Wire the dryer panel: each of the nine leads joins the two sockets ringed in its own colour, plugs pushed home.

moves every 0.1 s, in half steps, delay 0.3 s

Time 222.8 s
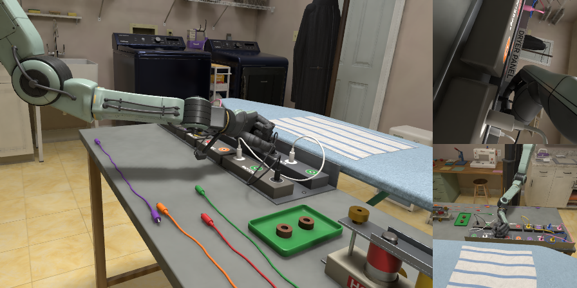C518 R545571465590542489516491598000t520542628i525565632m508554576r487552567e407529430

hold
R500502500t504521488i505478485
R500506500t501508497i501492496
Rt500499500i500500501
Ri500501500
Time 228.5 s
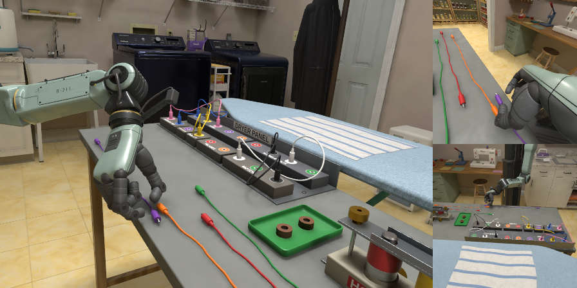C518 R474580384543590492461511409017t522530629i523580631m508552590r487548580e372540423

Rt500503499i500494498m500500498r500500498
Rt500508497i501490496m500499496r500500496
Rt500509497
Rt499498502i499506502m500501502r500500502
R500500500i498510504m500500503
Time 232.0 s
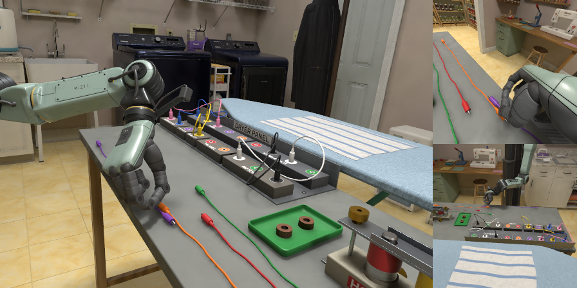C518 R476577384541590486452509413000t523547627i528560628m508554575r487552567e379538423

R500498500t501504497i501498498
R498488501500496500500t501496499i500507500m500499503r500499502
R495480506500488500500t500484501i498520502m500498510r501496507
R486474521500472500500t500477502i497528502m500499512r501496513
R475472537498456501500t500480502i497522501m500500508
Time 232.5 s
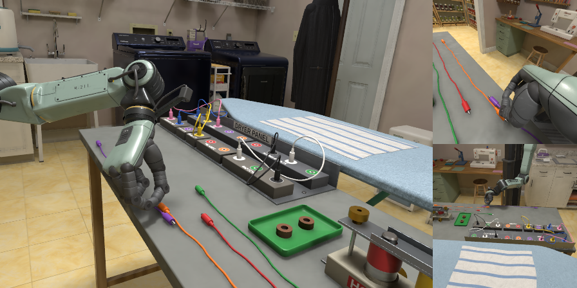C518 R476577384541590486452509413000t522547628i526561629m508555573r486552565e379538423

R461480558497440500500t500489500i498510499m499500507r500500507
R452490575497428500500t500497500m499500506
R447498584497420500500
R445502588499418498500i500499500r500500501
R446502590499418498500
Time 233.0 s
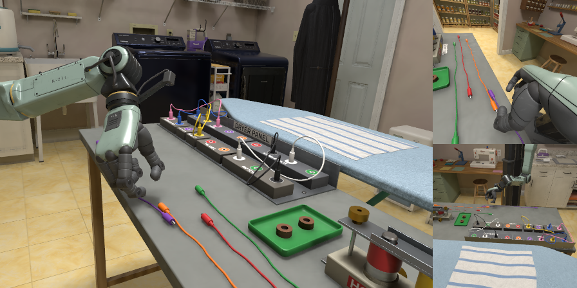C518 R471571393543590499483508402028t522524629i523589631m508553585r487548578e365540424

R449502588499420498500t500501500
R452502582500424497500i500499500
R454502578500428497500
R458504576500432497500
R458504576502434499500
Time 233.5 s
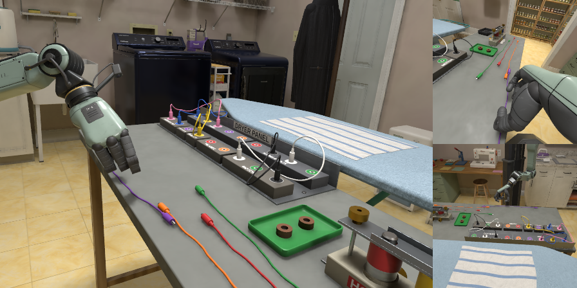C518 R456571417532591526555505416028t522524629i522588630m507553590r487548580e334537423

R458504576503434498500
R459506575503432498500
R456508580502430499500
R452508588502424499500
R450510592502422499500
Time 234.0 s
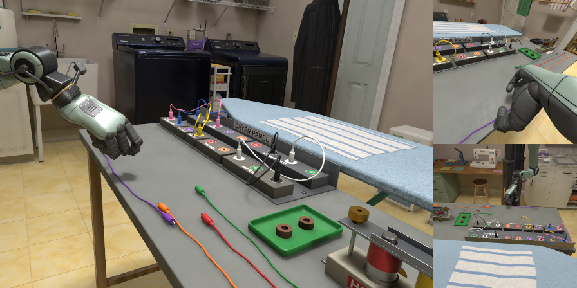C518 R443572439512591540594502467026t522525629i522588630m507553590r487548580e321533425

R451512591504424499500
R456514580504432499500
R463512567503446500500
R472510549504460502500
R482508532502474503500
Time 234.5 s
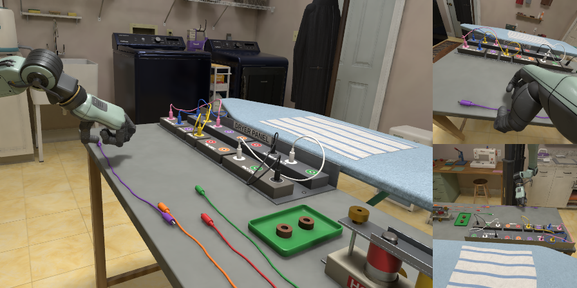C518 R429574463485591538594500535026t522525629i522588630m507553590r487548580e325534422

R491506517501486502500
hold
hold
hold
hold
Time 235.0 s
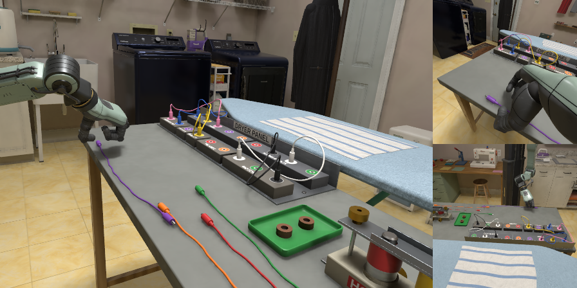C518 R422576474473591532577500564026t522525629i522588630m507553590r487548580e332536419

hold
R495506509t500503500i500497500
R486516518t500505500i500495500
R480528523500502500500
R478534524t500504500i500495501
R486530518503502500500i500495501
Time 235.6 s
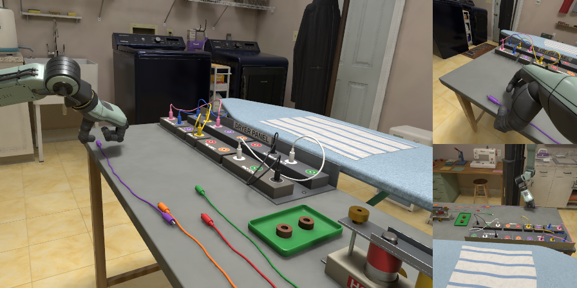C518 R420578476473591532577500564023t522527629i522585630m507553590r487548580e331536418

R495520509i500495500
R498510501t500502500i501494500
Rt500503500i501495500
R498508501t500503501i501495500
Rt499504501i500495500
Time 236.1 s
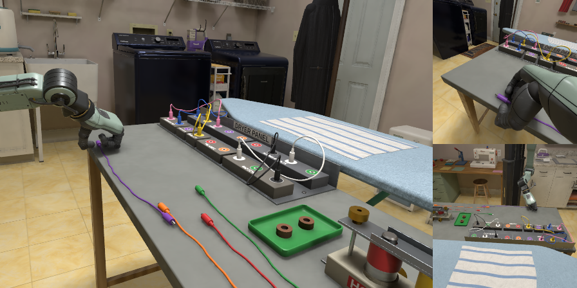C518 R417584480473590533577500563016t522531628i523579631m507553590r487548580e329535415

Rt499504501i500495500
Rt499504501i500495500
Rt499504500i501495500
Rt499504500i501495500
Rt499504500i501495500
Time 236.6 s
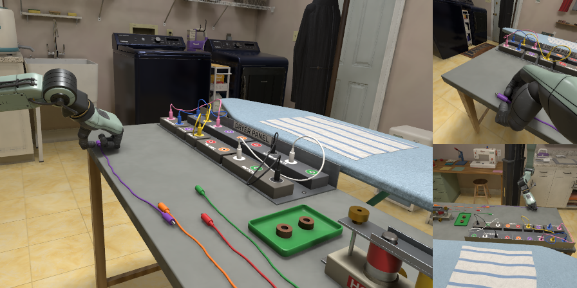C518 R417584480473590533578500563008t523535628i524571631m507553590r487548580e329535415

Rt499501501i499500500
Rt499503499i500497498m500500498r500500499
Rt500507497i501493495m501499496r500500496
Rt500511496i502490494
Rm500500496r500500496
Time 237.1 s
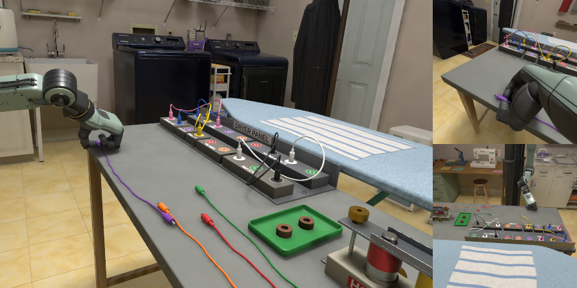C518 R417584480473590533578500563003t523538628i525567631m507553590r487548580e329535415

Rt500511497i502490496m500500496r500500497
Rm500500496r500500497
R501500502500498500500t501514495i503486493m500500496r500500497
R501490502500496500500t501515493i502485491m500500496r500501497
R511476507499490498500t502517492i503483490m500500496r500501497
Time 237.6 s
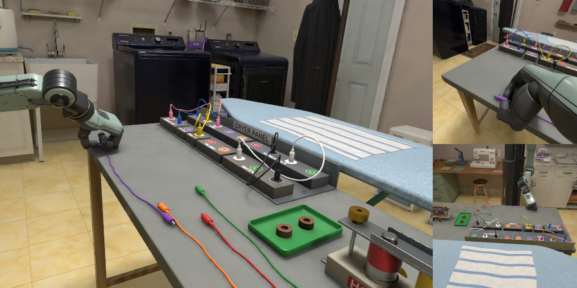C518 R417584480473590533578500563000t523540627i526565630m508552583r487549574e329535415

R527460515496480495500t502514494i503486492m500500497r500501497
R544456524490470490500t502512495i502488493m500501497r500501497
R563462535485460484500t502510496i502490494
R577468544483452478500t502508497i502492496m500501498r500501498
R585470551483446468500t502509497i502491495m500501499r500502499
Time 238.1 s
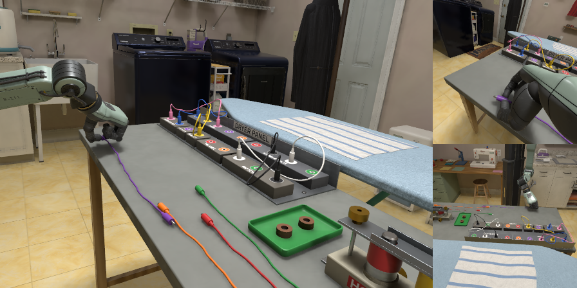C518 R421578482473592528570499571000t522540628i525564631m508552578r487550569e335537417

R589470553481444459500t502511496i500489494
R589468553484444449500t502513494i501488492
R586470552489444443500t503515493i503486491
R581472549495448435500t503516492i503485490
R573476542500452432500t503518491i503483489
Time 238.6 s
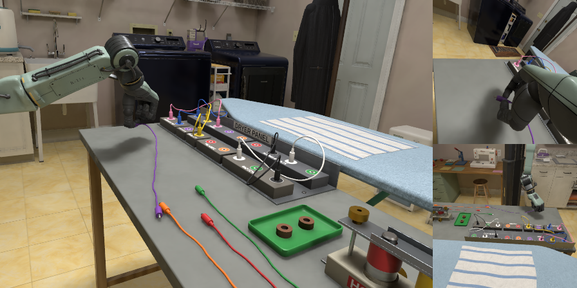C518 R447569495500600500523500597000t522540628i525564631m508554575r487552567e371539429

R560480535505460431500
R552484528510466431500
R542488521515472438500
R533492517517478444500
R528496514518482448500
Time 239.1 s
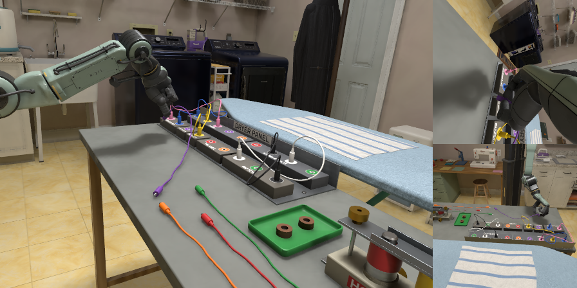C518 R467562506552585509482500598000t522540628i525564631m508554575r487552567e376539433

R523502510517484454500
R518504507517488459500
R515508506516490465500
R514512505514490469500
R512516506514492472500t503515493i503486491
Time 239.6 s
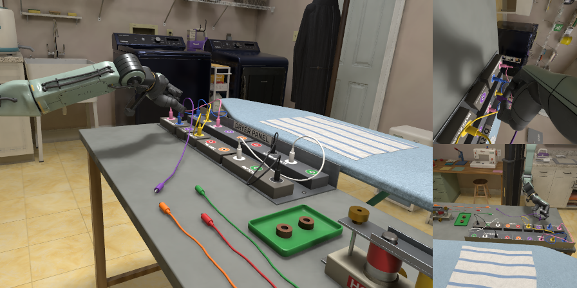C518 R477559512581548532463500593000t522540628i525564631m508554575r487552567e369540428

R508520504510494477500t502511496i502490494m500500499r500500499
R506522501506498485500t502508497i502492496
R504520499504500492500
R502516499502498496500m500500501
R500508500i501492495r500500501
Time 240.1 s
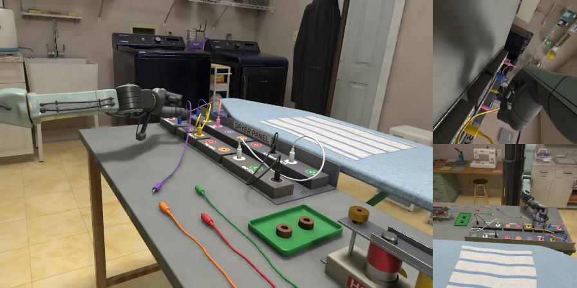C518 R480562514588522543456500590000t522540628i525564631m508554575r487552567e367540427

hold
hold
hold
R502500503497500512500
R506500505497500525500
